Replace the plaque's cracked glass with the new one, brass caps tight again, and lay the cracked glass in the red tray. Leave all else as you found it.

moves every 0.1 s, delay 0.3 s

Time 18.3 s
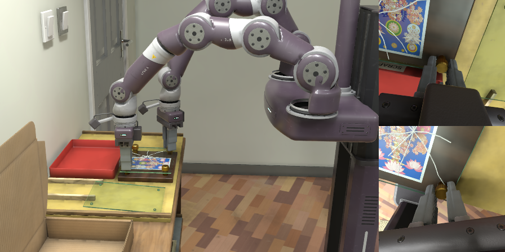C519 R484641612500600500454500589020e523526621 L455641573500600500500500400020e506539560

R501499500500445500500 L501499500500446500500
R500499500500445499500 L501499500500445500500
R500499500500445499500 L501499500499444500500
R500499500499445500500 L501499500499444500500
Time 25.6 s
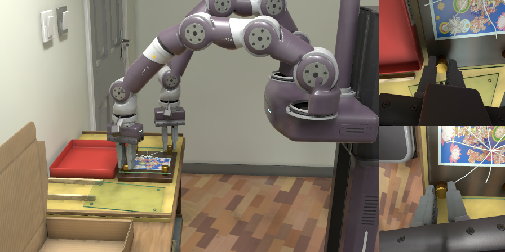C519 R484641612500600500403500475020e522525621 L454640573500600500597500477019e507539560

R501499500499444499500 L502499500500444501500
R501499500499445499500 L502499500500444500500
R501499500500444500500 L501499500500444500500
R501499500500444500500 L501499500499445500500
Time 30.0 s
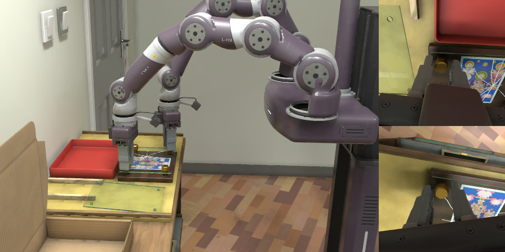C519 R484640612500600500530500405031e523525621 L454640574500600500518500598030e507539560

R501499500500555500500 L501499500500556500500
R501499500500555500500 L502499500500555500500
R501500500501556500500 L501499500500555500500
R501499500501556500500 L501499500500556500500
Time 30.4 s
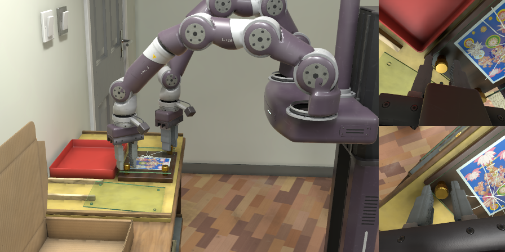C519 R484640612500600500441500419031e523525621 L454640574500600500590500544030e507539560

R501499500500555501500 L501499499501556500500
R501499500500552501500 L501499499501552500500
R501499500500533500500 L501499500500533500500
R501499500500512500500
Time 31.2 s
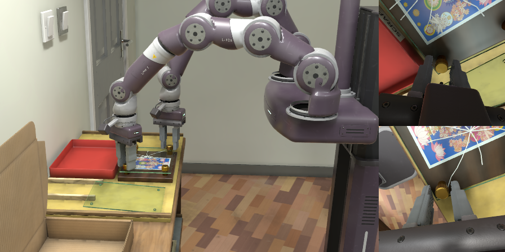C519 R484640612500600500404500529031e523525621 L454640574500600500572500430030e507539560

hold
R501499499500496500500 L501499500500496500500
R501499499500477500500 L501499500500477500500
R501499500500457500500 L501499500500456500500
R500499500500446500500 L501499500500446501500
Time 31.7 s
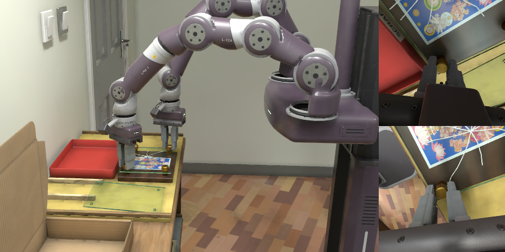C519 R484640612500600500404500528020e523525621 L454640574500600500572500430019e507539560

R500499500500444500500 L501499500499444501500
R501499500499444500500 L501499500499444500500
R501499500499444500500 L501499500500444500500
R501499500500445500500 L501499500500444500500
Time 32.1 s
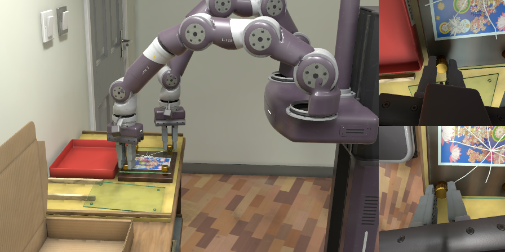C519 R484640612500600500403500475020e523525621 L454640574500600500597500477019e507539560

R501499500500444500500 L502499500500444500500
R501499500499444500500 L502499500499445500500
R501499500499444500500 L502499500499445500500
R501499500499445500500 L501499500499444501500
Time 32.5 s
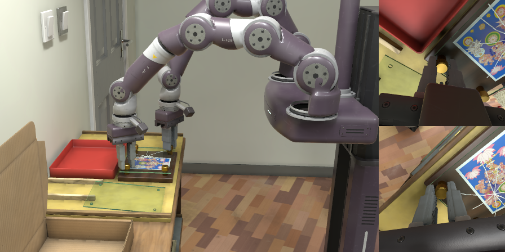C519 R484640612500600500453500412020e523525621 L454640574500600500582500557019e507539560

R501499499500445500500 L501499500499444501500
R501499499499444500500 L501499500499444501500
R501499499499443500500 L501499500500444500500
R500499500499445500500 L501499500500445500500
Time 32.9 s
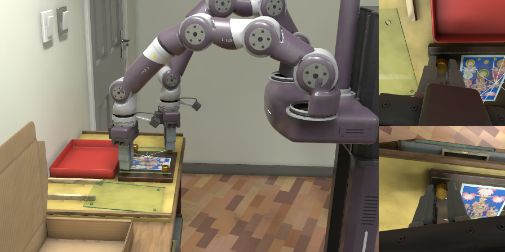C519 R484640612500600500534500406020e523525621 L454640573500600500514500599019e507539560

R500499500500444500500 L501499501500444500500
R501499500500445500500 L501499501499444500500
R501499499500445499500e500501500 L501499501499444500500e498498501
R501499499499444499500 L501499501499444500500
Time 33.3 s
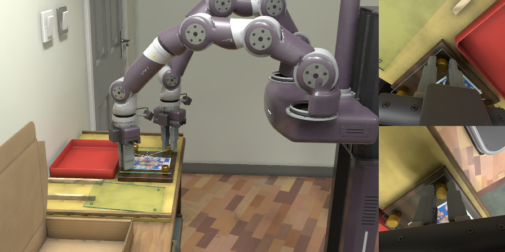C519 R484640612500600500592500462020e523525621 L454640573500600500436500577019e507539560

R500499500499444500500 L501499501500445501500
R500499500499444500500 L502499501500444501500
R500499500499444500500 L501499501500444500500
R500499500499444500500 L501499500499444500500
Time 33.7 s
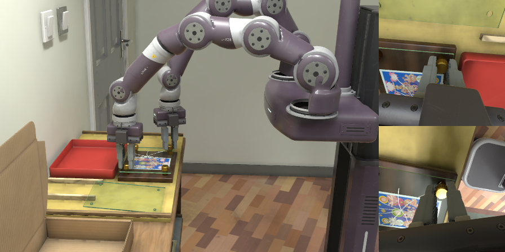C519 R484640612500600500591500542020e523525621 L454640573500600500400500505019e506539560

R500499500499448501500 L501499500499448501500
R500499500499468501500 L501499500499468501500
R500499500500488500500 L501499500500489500500
R500499500500498500500 L501499500500498500500
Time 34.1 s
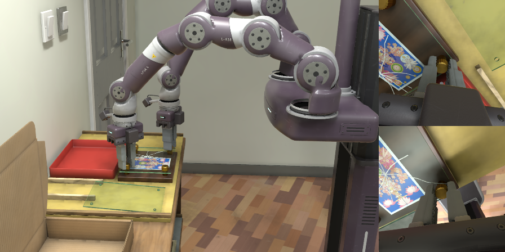C519 R484640612501600500530500595020e522525621 L454640573500600500429500429019e506539560

hold
hold
R501499500500501501511 L501499500500500500511
hold
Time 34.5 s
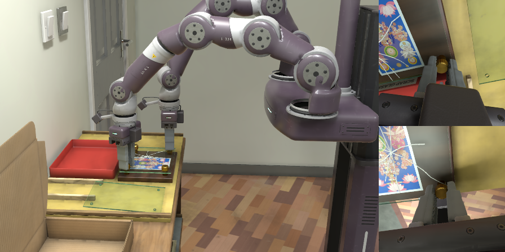C519 R484640612501600500501500600020e522525621 L454640573500600500453500412019e506539560

R501500500500500500500
hold
R501499500500504500500 L501498500500504500500
R501499500500523500500 L501498500500523500500
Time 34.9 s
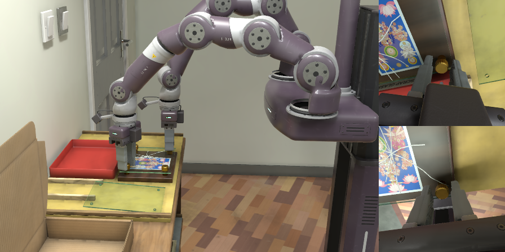C519 R484640612500600500501500600031e523525621 L455640573500600500453500412030e506539560

R502499500500544500500 L501499500500544500500
R501499500500554500500 L501500500500554500500
R501499500500556500500 L501499500501556500500
R501499500501555500500 L501499500501555500500
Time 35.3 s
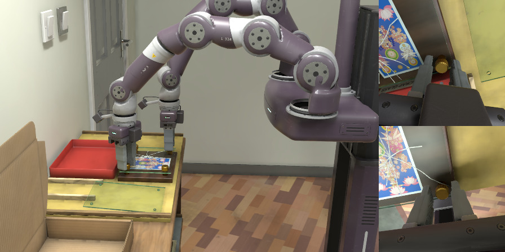C519 R484640612500600500515500599031e522525621 L454640573500600500441500419030e506539560

R501499500501555500500 L501499500500555500500
R501499500501556500500 L501499500500556500500
R501499500500556500500 L501499500501556500500
R501500500500556501500 L501499500501556499500
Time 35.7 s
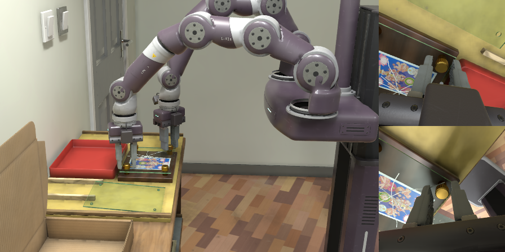C519 R484640612500600500582500557031e522525621 L454640573500600500401500488030e507538560

R501500500501555500500 L502499500500555499500
R501499500501555500500 L501499500500555500500
R501499500500556500500 L501499500500556500500
R501499500500555500500 L501499500500555500500
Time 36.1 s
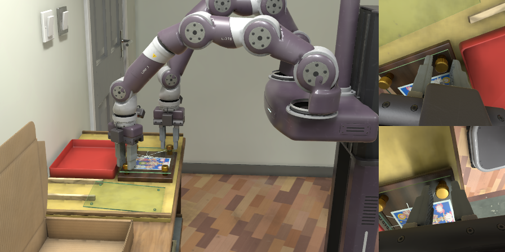C519 R484640612500600500597500477031e522525621 L454640574500600500424500565030e507539560

R501499500500556500500 L501499500501556500500
R501499500501556500500 L501499500501556500500
R501499500501555500500 L501499500500555500500
R501499499500556501500 L501499500500556500500
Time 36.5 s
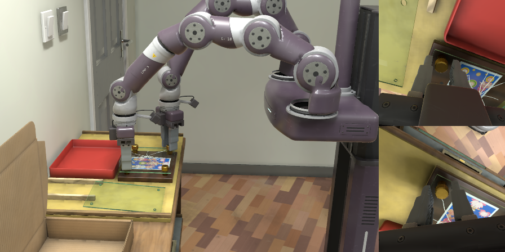C519 R484640612500600500549500413031e522525621 L454640574500600500497500600030e507539560

R501499500500556501500e503503501 L501499500500556500500e499501500
R501499500500556500500 L502499499500556500500
R501499500500556500500 L502499500500555500500
R500499500501555500500 L501499500500555500500
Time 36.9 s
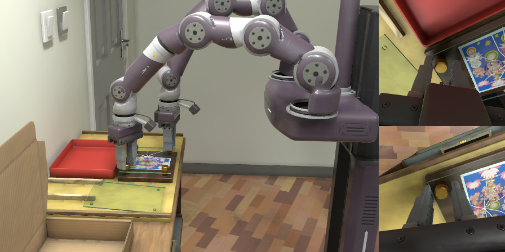C519 R484640612500600500469500405031e522525621 L454640574500600500572500570030e507539560

R501499500501555500500 L501500500500556499500
R501499500500555501500 L501499500500556500500
R501499500500552501500 L501499500501552500500
R501499500500533500500 L501499500500533500500
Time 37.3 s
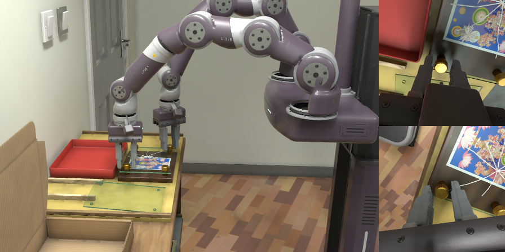C519 R484640612500600500409500459031e523526621 L455640574500600500600500494030e507538560

R501499500500512500500
L501499500500502500500
R501499500500500500469 L501499500500500500469
hold
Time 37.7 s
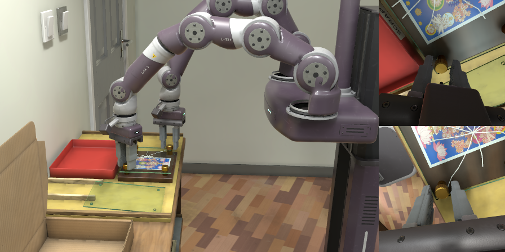C519 R484640612500600500403500524031e523525621 L455640574500600500575500434030e507539560

hold
hold
R501499500500496500500 L501499500500496500500
R501499500500476500500 L501499500500477500500
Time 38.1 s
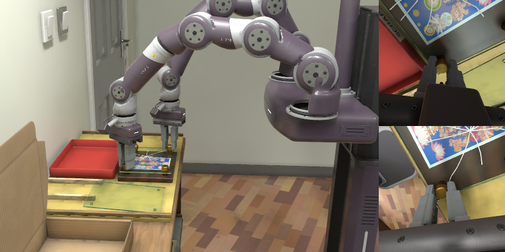C519 R484640612500600500404500529020e523525621 L455640574500600500572500430020e506539560

R501499500500456500500 L501498500500456501500
R501499500500446500500 L501498500500446501500
R501499500499444500500 L501499500499444500500
R501499500499444500500 L501499500499444500500
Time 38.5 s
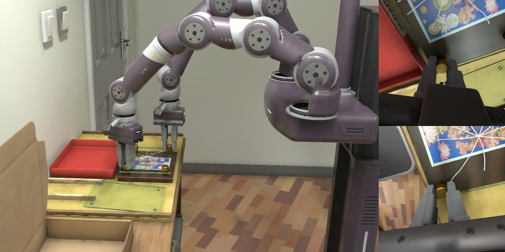C519 R484640612500600500400500505019e523525621 L455640574500600500586500449020e506539560

R501499500499445500500 L501498500499445501500
R501499500500444500500 L501498500500444501500
R501499500500444500500 L501498500500444501500
R501499500499444500500 L501499500500444500500
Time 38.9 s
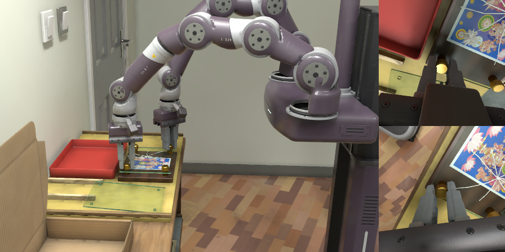C519 R484640612500600500428500430019e523525621 L454640574500600500596500528020e507539560

R501499500499444500500 L501499500499444500500
R501499500499444500500 L501499500499444500500
R501499500499445500500 L501499500499444501500
R501499500499444500500 L501499501499444501500
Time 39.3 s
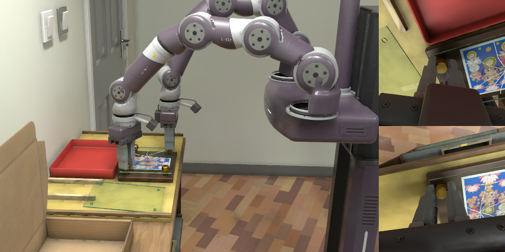C519 R484640612500600500504500400020e523525621 L454640573500600500543500590020e507539560

R501499500500445500500 L502498501499445500500
R501499500500445499500 L502499501500445500500
R501499499499444499500 L502499501500445500500
R501499499499444500500 L502499501499444500500
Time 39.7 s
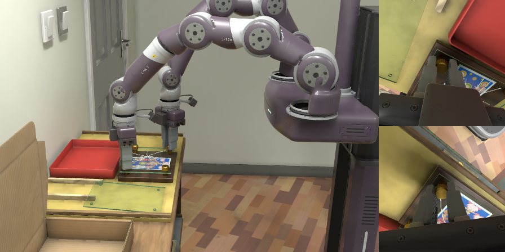C519 R484640612500600500576500435019e523525621 L454640573500600500462500593020e507539560

R501499499499444500500 L501499501499444500500
R501499499499444500500 L501499501500444500500
R500499500499445500500 L501499501500445501500
R500499500499445500500 L501499501500445501500
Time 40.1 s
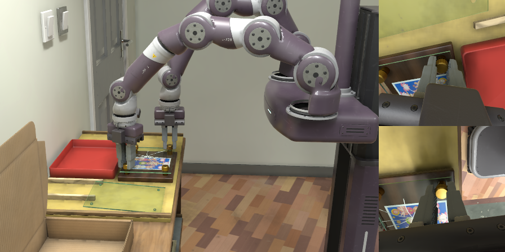C519 R484640612500600500599500513019e523525621 L454640573500600500406500535020e507539560

R500499500499444500500 L501499501500444500500
R501499500500444500500 L501499501499444500500
R501499500500448500500 L501499501499448501500
R501499499499467500500 L501499500500467501500
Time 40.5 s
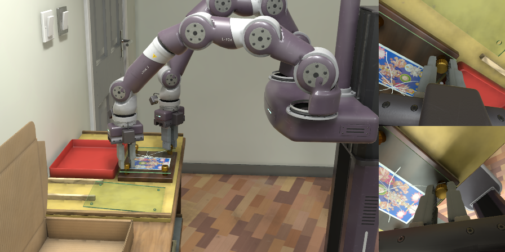C519 R484640612500600500558500582019e523525621 L454640573500600500411500455020e507539560

R501499499499488500500 L501499500500488500500
hold
hold
R501499500500500500512 L501499500500500500511
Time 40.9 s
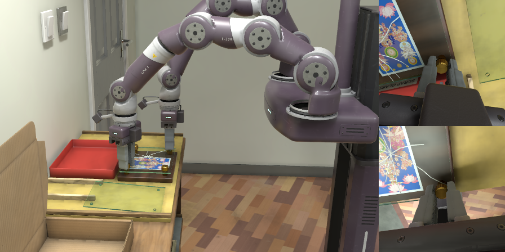C519 R484640612500600500502500600019e523525621 L454640573500600500452500412020e507539560

hold
hold
hold
R501500500500504500500 L501499500500504500500
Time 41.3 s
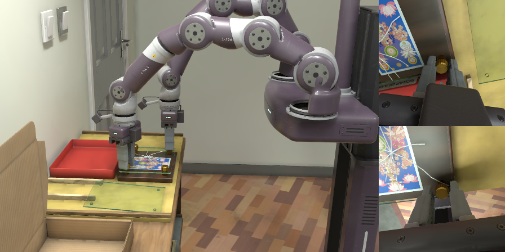C519 R484640612500600500501500600028e523525621 L454640573500600500453500412021e507539560

R501500500500523500500 L501499500500523500500
R501499500500544500500 L501499500500544500500
R501499500500555501500 L502499500500554500500
R501499500500556501500 L502499500501556500500
R501499500501556500500 L501499500501556500500
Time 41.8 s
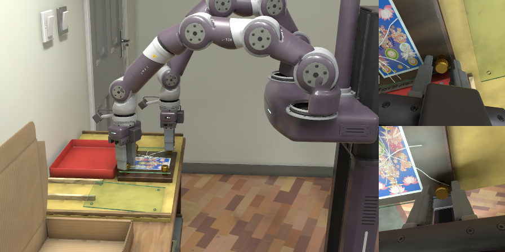C519 R484640612500600500515500599031e523525621 L454640573500600500441500419031e507539560

R501499500501556500500 L500498500501556500500
R501499499500556500500 L500498500500556500500
R501499500500556500500 L501499500500556500500
R501499500500556500500 L501499500500556500500
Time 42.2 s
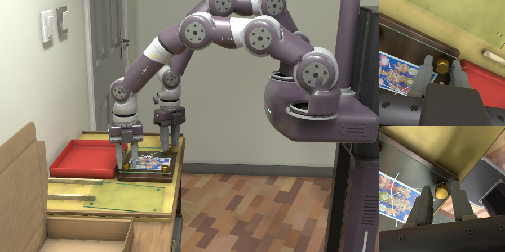C519 R484640612500600500576501565031e523525621 L455640574500600500402500478031e507539560

R501499500501556500500 L501499500501556499500
R501499500501555500500 L501499500501556499500
R500499500500556500500 L501499500500556500500
R501499500500556500500 L501499500500555500500
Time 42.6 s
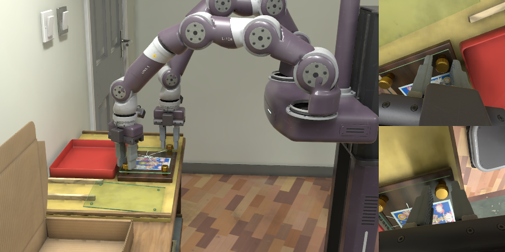C519 R484640612500600500597500476031e523525621 L454640574500600500425500566031e507539560

R501499500500556500500 L501499500500556500500
R501499500501556500500 L501499499500556500500
R501499500501556500500 L502499500500556500500
R501499500500556501500 L501499500501556499500
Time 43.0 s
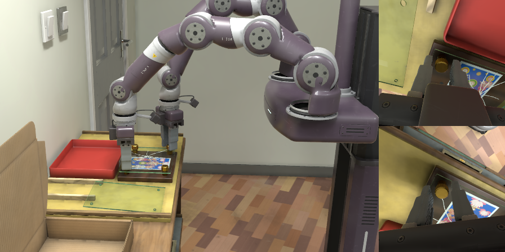C519 R484640612500600500548500412031e522525621 L454640574500600500498500600031e507539560

R501499500500556501500 L501499500501556499500
R501499500500556500500 L501499500500556500500
R501500500500556500500 L501499500500556500500
R501500500501556500500 L501499500500556500500
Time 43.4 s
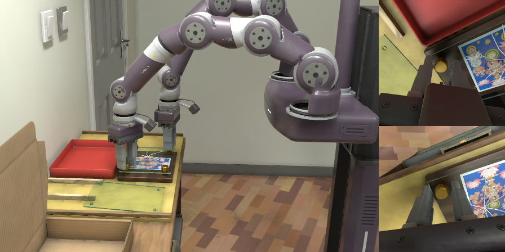C519 R484640612500600500467500405031e523525621 L454640574500600500573500569031e507539560

R501499500501556500500 L501499500501556500500
R501499499500556500500 L501499500501556500500
R501499500500556501500 L501499499500556500500
R501499500501556501500 L501499500500556500500
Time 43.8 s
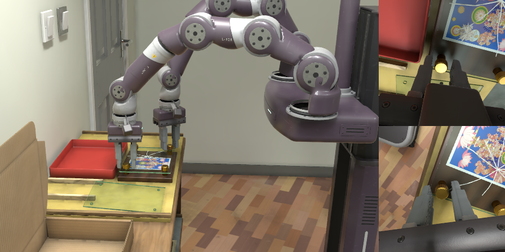C519 R484640612500600500412500452031e522525621 L454640574500600500600500502031e507539560

R501499500501552500500 L501499500500553500500
R501499500500533500500 L501499500500533500500
R501499500500512500500 L501499500500511500500
hold
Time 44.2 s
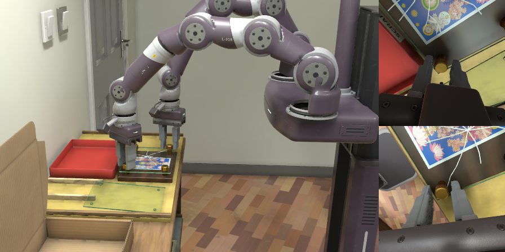C519 R484640612500600500409500542031e522525621 L454640574500600500561500421031e507539560

R501499500500500500468 L501499500501500500469
hold
hold
hold
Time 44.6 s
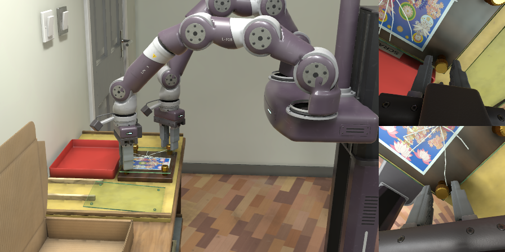C519 R484640612501600500426500567031e522525621 L454640574500600500535499406031e507539560

R501499500500496501500 L501499500500496500500
R501499500500476500500 L501499500500477500500
R501499500500456500500 L501499500499456501500
R501499500499446500500 L501499500499446501500
